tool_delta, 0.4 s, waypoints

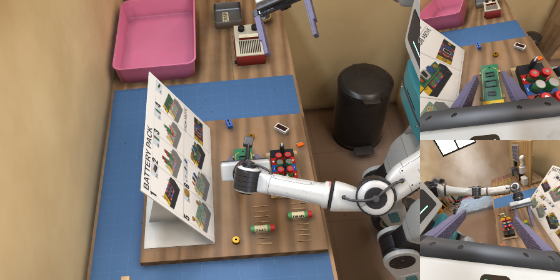R 136 902 1134, 13 41 -90, -91 42 6, 128. L -9 1199 977, -2 64 77, 100 0 3, 64. Base. Camera 1266, -7 75 66, 100 9 0

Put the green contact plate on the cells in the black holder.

L481500516500500500500 B500500500
